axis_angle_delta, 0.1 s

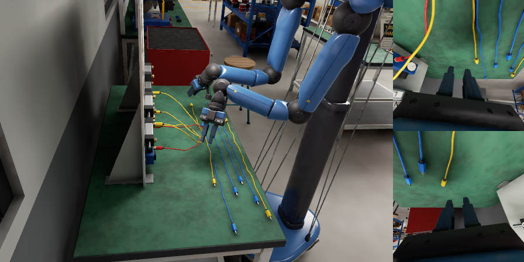R 488 -291 115, 32 -57 -76, 87 49 0, 22. L 490 151 118, 31 56 -77, -87 50 0, 22. Base. Camera 729 1107 783, -17 -83 -54, -99 15 7

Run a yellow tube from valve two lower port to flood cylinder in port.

right position: -0.6 -1.4 -2.1; rotation: 0.00 0.00 -1.00 11.5
left position: -0.6 5.0 -2.2; rotation: 0.03 -0.02 1.00 12.0
base: 0.0 0.0 0.0
